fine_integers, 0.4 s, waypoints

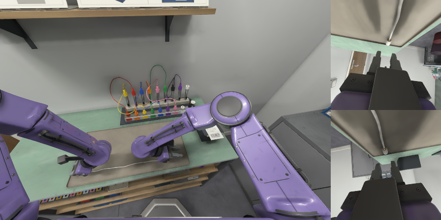R 365 -65 66, 14 -76 -64, 98 18 0, 28. L 288 412 65, -11 76 -64, -99 -15 -1, 28. Base. Head 0 46. Camera 131 0 619, 70 0 -72, 0 -100 0
36461,-6499,6635,15159,18252,-7105,2849,28799,41216,6476,-18464,15794,8540,2850,0,0,0,-13,8007

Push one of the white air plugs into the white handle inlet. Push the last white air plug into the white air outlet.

36484,-6457,6294,15186,18263,-7073,2849,28235,41168,6411,-18504,15783,8563,2850,-6,0,3,-15,8007
